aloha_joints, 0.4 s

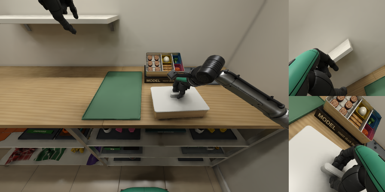R joints 61 52 -47 120 46 -87 50, 518 -170 72, 1 1 -100, 100 5 1, 20, tips 15 32 122, 24 67 124, 5 69 124, -10 41 59, -21 39 53. L joints 132 68 -87 123 57 -71 60, 533 218 366, 59 1 -81, -81 0 -59, 26, tips 15 -19 125, 15 -75 125, 7 -43 74, -10 -41 66, -21 -39 60. Torso joints 222. Base. Head 0 34. Camera 153 0 399, 74 -1 -67, -1 -100 0
[2.298, 1.195, -1.520, 2.155, 0.998, -1.236, 1.052, 0.27, 0.015, -0.019, 0.125, 0.015, -0.075, 0.125, 0.007, -0.043, 0.074, -0.010, -0.041, 0.066, -0.021, -0.039, 0.060, 1.067, 0.903, -0.818, 2.101, 0.805, -1.517, 0.870, 0.21, 0.015, 0.032, 0.122, 0.024, 0.067, 0.124, 0.005, 0.069, 0.124, -0.010, 0.041, 0.059, -0.021, 0.039, 0.053, 0.222, 0.000, 0.000, 0.000, -0.006, 0.591]

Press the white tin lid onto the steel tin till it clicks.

[2.298, 1.191, -1.521, 2.151, 0.998, -1.236, 1.052, 0.27, 0.015, -0.018, 0.125, 0.015, -0.074, 0.125, 0.007, -0.043, 0.074, -0.010, -0.041, 0.065, -0.021, -0.039, 0.060, 1.057, 0.904, -0.827, 2.098, 0.798, -1.511, 0.870, 0.49, 0.015, 0.015, 0.125, 0.023, 0.076, 0.125, 0.006, 0.076, 0.125, -0.010, 0.041, 0.065, -0.021, 0.040, 0.059, 0.222, 0.000, 0.000, 0.000, -0.005, 0.590]
